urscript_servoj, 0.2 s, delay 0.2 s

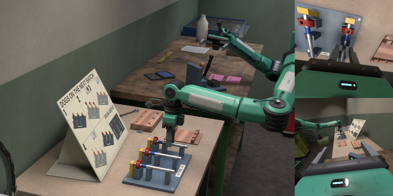R joints 48 23 -32 93 -62 71 -58, 591 -9 296, -19 98 -7, 98 19 7, 110. L joints -31 71 38 92 -107 95 7, 383 718 70, -1 0 -100, 30 -95 -1, 34. Torso joints 654. Base. Camera -426 2154 812, 51 -79 -33, -83 -56 6
servoj([0.8430, 0.3970, -0.5555, 1.6221, -1.0768, 1.2325, -1.0195]) # right
rq_move(0) # right
servoj([-0.5467, 1.2346, 0.6578, 1.5993, -1.8610, 1.6624, 0.1272]) # left
rq_move(177) # left
set_torso([0.654])
set_base([0.000, 0.000, 0.0000])

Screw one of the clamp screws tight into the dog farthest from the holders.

servoj([-0.5398, 1.2508, 0.7325, 1.6167, -1.8461, 1.7491, 0.1328]) # left
set_base([0.000, 0.000, 0.0002])
